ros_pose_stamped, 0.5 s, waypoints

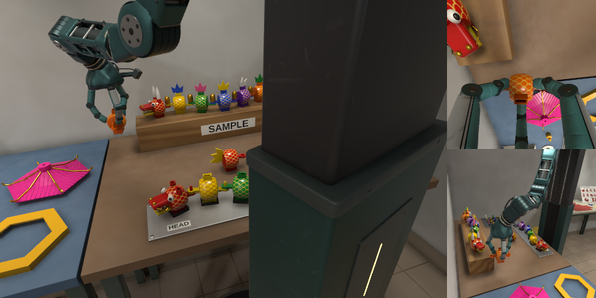R 536 131 922, 0 0 -100, -57 82 0, 44, tips 0 -32 152, 27 15 152, -25 15 152. Base. Camera -253 267 1187, 74 -48 -47, -57 -82 -5
pose: {position: {x: 0.5364, y: 0.1315, z: 0.9225}, orientation: {x: -0.298, y: 0.955, z: 0.000, w: 0.001}}
gripper: {position: 0.0443}
thumb: {thumb_x: 0.0000, thumb_y: -0.0318, thumb_z: 0.1522}
index: {index_x: 0.0265, index_y: 0.0153, index_z: 0.1522}
middle: {middle_x: -0.0251, middle_y: 0.0145, middle_z: 0.1520}
base: {forward: 0.0000, left: 0.0000, turn_left: 0.000}

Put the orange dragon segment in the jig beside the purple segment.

pose: {position: {x: 0.5360, y: 0.1315, z: 0.9348}, orientation: {x: -0.297, y: 0.955, z: 0.000, w: -0.001}}
gripper: {position: 0.0294}
thumb: {thumb_x: 0.0000, thumb_y: -0.0233, thumb_z: 0.1496}
index: {index_x: 0.0165, index_y: 0.0073, index_z: 0.1482}
middle: {middle_x: -0.0161, middle_y: 0.0085, middle_z: 0.1480}
base: {forward: -0.0001, left: 0.0000, turn_left: 0.000}
